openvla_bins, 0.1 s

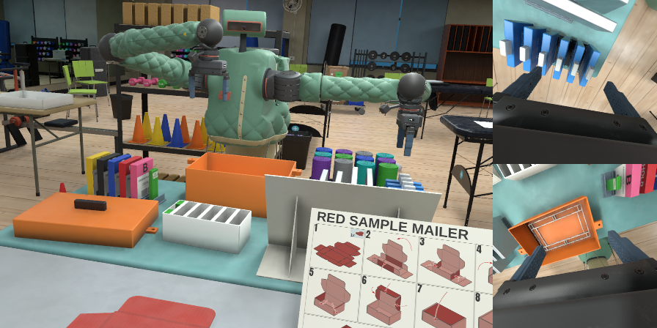R -130 -231 1476, -5 96 27, -94 -14 32, 110. L 532 -53 1468, -3 96 27, 14 -26 96, 110. Camera 586, 5 -96 -27

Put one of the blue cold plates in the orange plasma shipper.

128 128 128 128 128 128 255 130 130 128 128 129 129 255
